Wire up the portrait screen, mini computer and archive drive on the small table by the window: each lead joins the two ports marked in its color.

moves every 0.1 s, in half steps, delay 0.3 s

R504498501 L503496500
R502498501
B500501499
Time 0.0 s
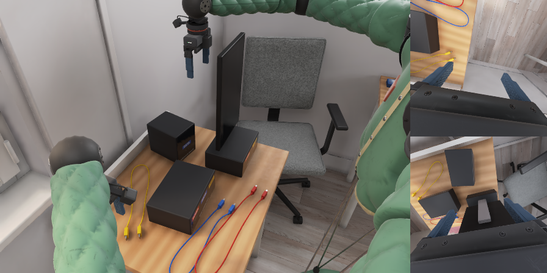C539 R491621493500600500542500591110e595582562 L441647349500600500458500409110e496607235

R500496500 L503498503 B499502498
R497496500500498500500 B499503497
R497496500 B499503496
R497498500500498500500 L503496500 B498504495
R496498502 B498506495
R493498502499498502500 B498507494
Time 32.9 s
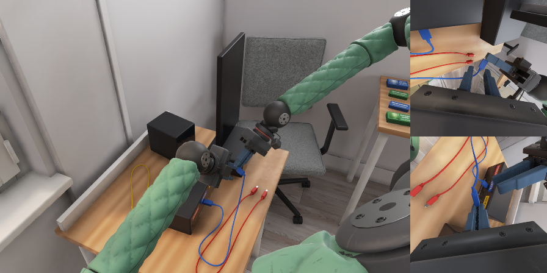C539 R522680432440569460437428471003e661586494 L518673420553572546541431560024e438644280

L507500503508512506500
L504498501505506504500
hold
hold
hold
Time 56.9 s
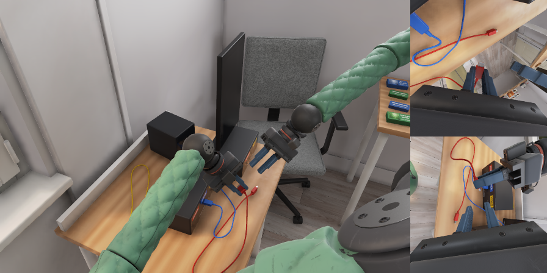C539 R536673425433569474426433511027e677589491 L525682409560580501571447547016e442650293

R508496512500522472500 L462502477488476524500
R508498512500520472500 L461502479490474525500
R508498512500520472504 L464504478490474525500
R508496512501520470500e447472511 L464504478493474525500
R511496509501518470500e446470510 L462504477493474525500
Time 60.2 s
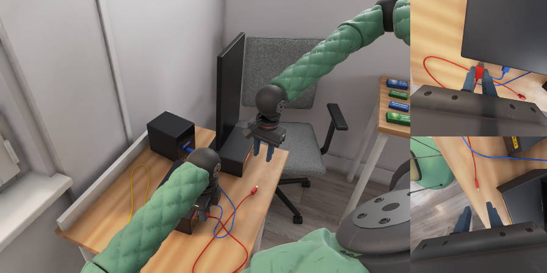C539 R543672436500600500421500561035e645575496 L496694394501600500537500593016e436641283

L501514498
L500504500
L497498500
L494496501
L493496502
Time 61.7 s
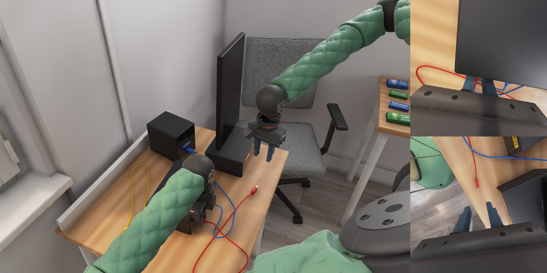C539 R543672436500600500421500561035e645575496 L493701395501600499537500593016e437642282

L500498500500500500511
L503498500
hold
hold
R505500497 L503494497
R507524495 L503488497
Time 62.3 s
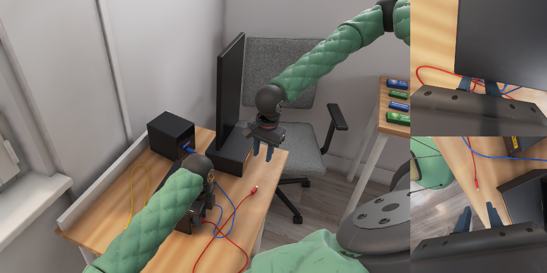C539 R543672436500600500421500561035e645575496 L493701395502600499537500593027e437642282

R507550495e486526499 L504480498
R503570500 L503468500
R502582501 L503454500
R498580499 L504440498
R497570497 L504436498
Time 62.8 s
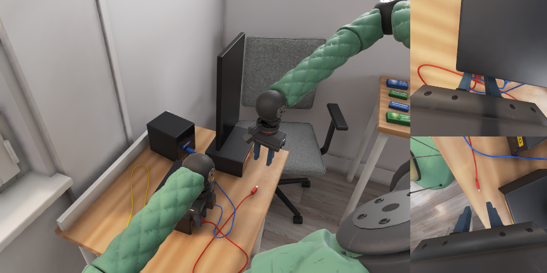C539 R544677436500600500421500561035e645577496 L493699395501600499537500593027e436642282

R498550499e481532495 L504448498
R500530500e483516496 L501464498
R501510498e491508498 L501480498
hold
R501498498
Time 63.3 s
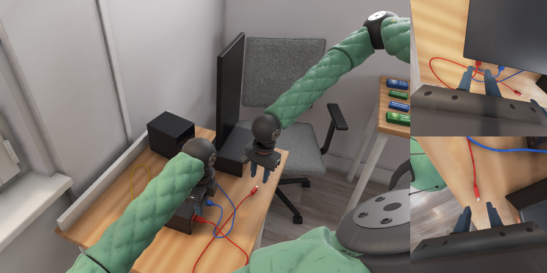C539 R543698436501600500421500561035e640589495 L494685395501600499537500593027e434638284

hold
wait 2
R503502500500500500495
R503508500500500500489
R501516498
R501522498
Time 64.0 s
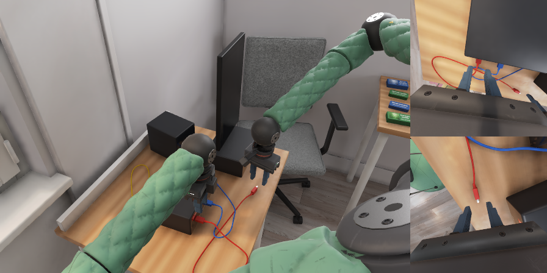C539 R543699436500600500421500561035e640590495 L493683395502600499537500593027e433637285

R503524500
R503524500
R503518500
R503510500500498500497
hold
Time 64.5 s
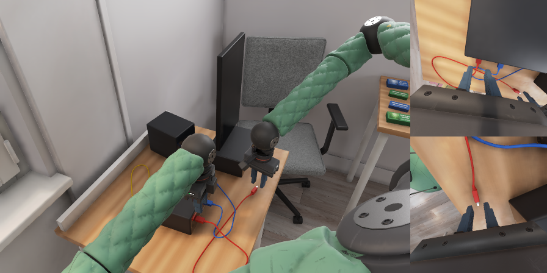C539 R543704436500600500421500562024e639593494 L493683395502600499537500593027e433637285

hold
R501498498500500500479
hold
hold
hold
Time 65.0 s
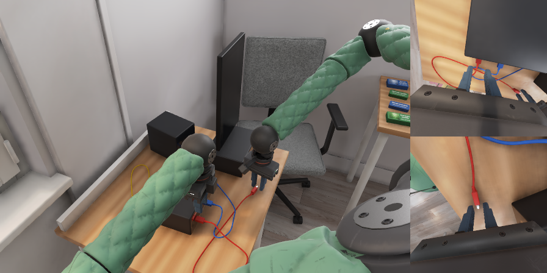C539 R543708436501600500421500561021e639595494 L493683395502600499537500593027e433637285

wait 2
R503488500 L509496502496504499500
R502476501 L518494509491506495500
R499464502500498503500 L532492518488512490500
R497460503501494506500e505476504 L541490523483516486500
R493470505502486510500 L547488528483518483500
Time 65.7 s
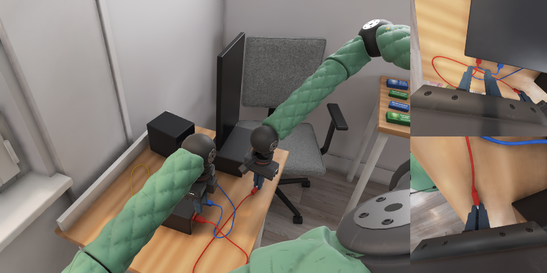C539 R543707436501600500421500561003e639594494 L494683395502600498538501592027e433637286

R488484508503480515500 L547488531485518480500e512508571
R487488513502474520500 L549488532489518478500e511504566
R489488514501472521500 L550488533493518477500e506492562
R492484509501472521500 L550488533498518477500e502484555
R495478509500472523500 L548486536503516477500e507494549
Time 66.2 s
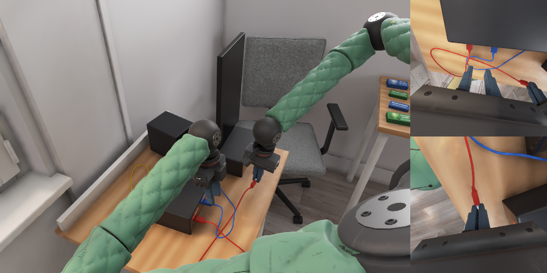C539 R541700437493600501415494553003e642589495 L504681401514597483552508585027e436640301

R499470507498472524500 L548486536510514478500
R502466507497472523500 L543488535515512479500
R502462504497470523500 L543488535519512480500
R503462505497472523500 L539488534522510479497
R503460505498472524500 L536488535526510480500
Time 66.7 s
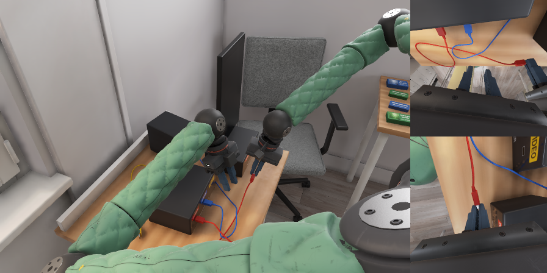C539 R539695441473596497408475529003e654587495 L517678412531593479565495576027e438639314

R505458507500472526500 L536490532527508483500
R506460505499474527500e541472494 L532490531528506484500
R506462505499474527500e538472495 L530490530530504486500
R507470503497472526500 L527490527530502486500
R512480504495474525500e531486494 L524490527531502487500
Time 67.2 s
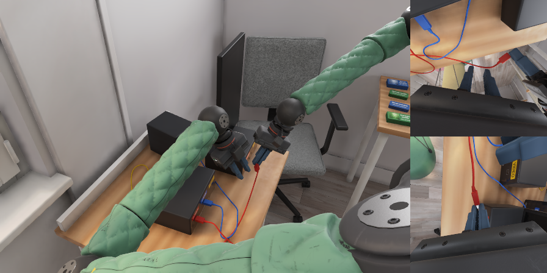C539 R540685443454588485411454504003e670581494 L528676422547588494569468565024e442645316

R509486505496480520500e528510491 L524490527530502488500
R509494502496484515500e521516494 L526490529530502488500
Re503504500 L525490526532502490500
L524492522529502490500
L517490517522500492500
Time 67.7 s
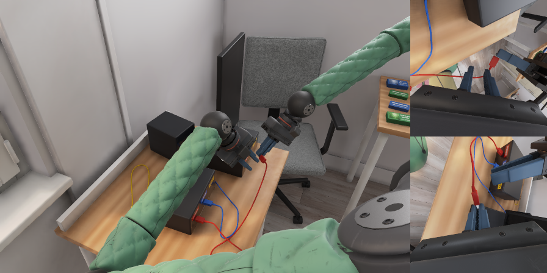C539 R542678446440575470425435486003e682577491 L536673430558580516566443550024e446652312

L510492510514500496500
L505494504507500498500
hold
hold
hold
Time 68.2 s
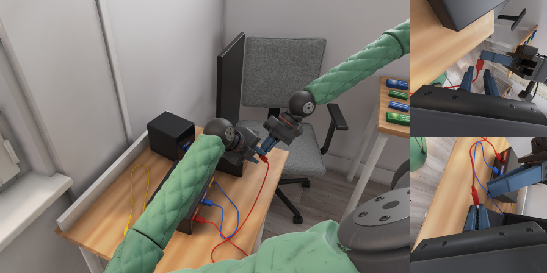C539 R543678446439572467428432484003e683577491 L541671436564570532561429534024e450658309

hold
hold
R498496493 L498498496
hold
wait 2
L504500498
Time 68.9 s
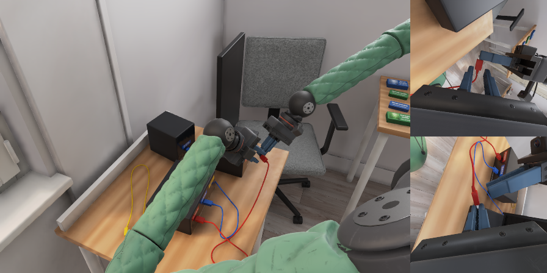C539 R543678445439572467428432484003e683577491 L541672436564570533561428534024e450658308

L507504501
L513510503
L516516505
L518518507
L518516507502498501500
L515512504
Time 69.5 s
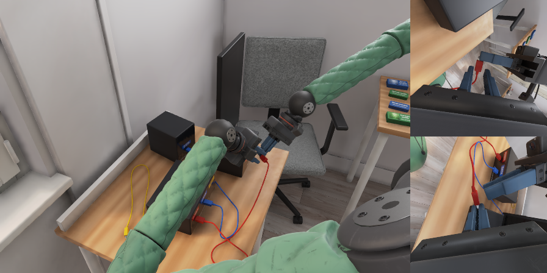C539 R543678445439572467428432484003e683577491 L543673437564570533561428534024e451659309

L507506501
L503502500
hold
hold
L500496497500500500476
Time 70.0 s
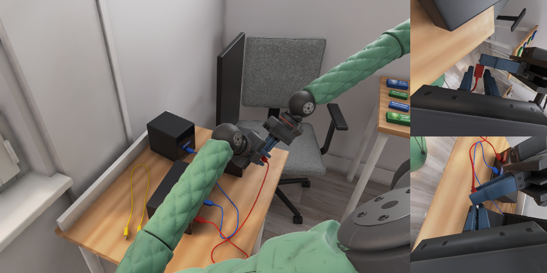C539 R543678445439572467428432484003e683577491 L547678439563570533561428534024e454661311

hold
hold
hold
hold
hold
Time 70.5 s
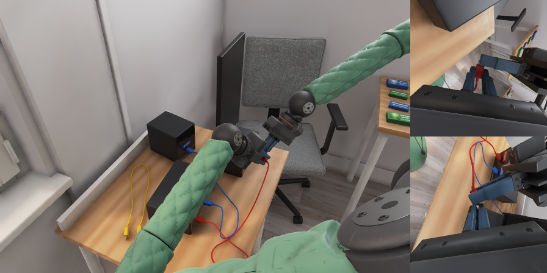C539 R543678445439572467428432485003e683577491 L547678439563570533561428534016e454661311

R498498496500500500521
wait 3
R504492498
R512484502
R522472508
R537460515
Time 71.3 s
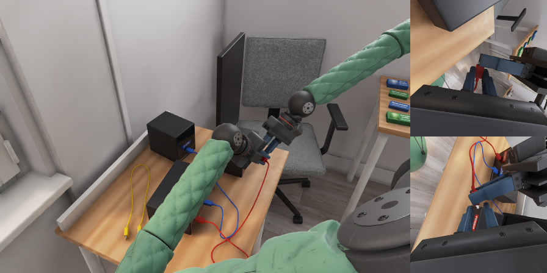C539 R543678445439572467428432485024e683577491 L547678439563570533561428534016e454661311

R550456525503500497500 L503498497499498502500
R562462535505500494500e566480476 L505498497495496506500
R574472545506498489500e570484471 L511500499488492511500
R581482550506498487500e569488469 L514502501483486515500e503496528
R586484556507500485500e570490464 L517504504481482520500e509494559
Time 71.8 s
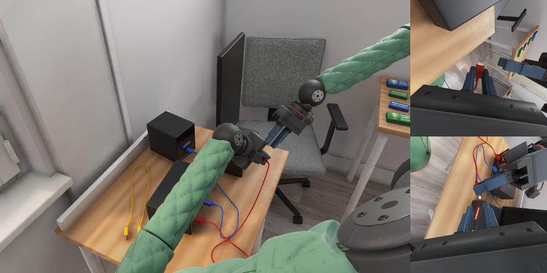C539 R553669451440574468427434484024e695574487 L548678439562571533561429535016e454661311

R584482555509500486500e565490465 L517502508478482524500e512490571
R583480550510500485500 L512502510478480524500
R580478541508500483500 L510500510480478525500
R559484525504500488500 L507504513481478526500
R525490510502500494500 L502506517484478526500
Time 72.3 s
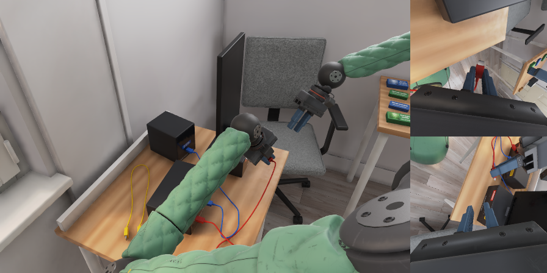C539 R575665466450582473420444479024e717570477 L552679441545585528565448555016e456660323

L499510520484476526500
L496510520486476527500
R498498496 L495510519486476527500
L495512519489476527500
L493514518491476526500
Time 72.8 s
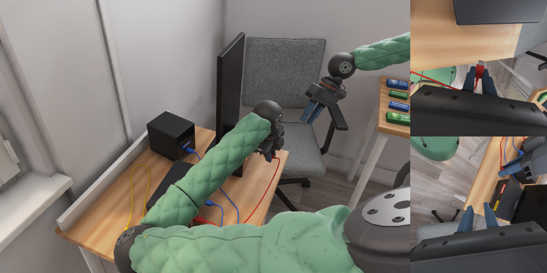C539 R585662471456586476416450478024e727570470 L553682446517597519560474576016e461656341

L491512518491476526500
L494510513494482523500
L495506509496488517500e517482539
L496502505498492509500e506482528
hold
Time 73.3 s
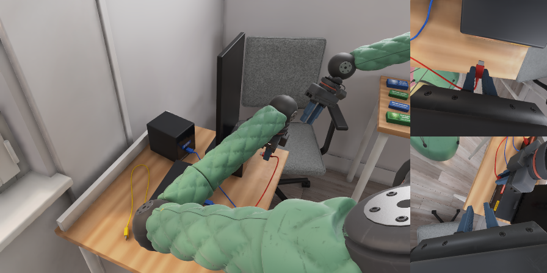C539 R586662471456586476416450478024e727570470 L551686452489599510545496589016e469652356

L500498497
L500496497500500500500
hold
hold
hold
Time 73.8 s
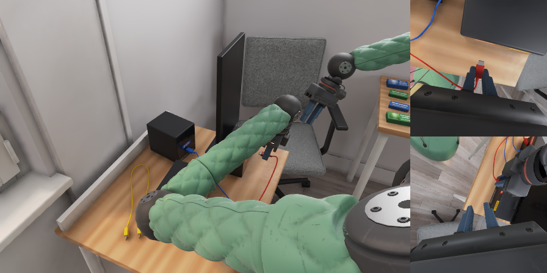C539 R585662471456586476416450478024e727570470 L550687453483598508541500591016e471650361

R501498498 L500498497
hold
R500496497
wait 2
L498504499500500497500
L494514501498500493500
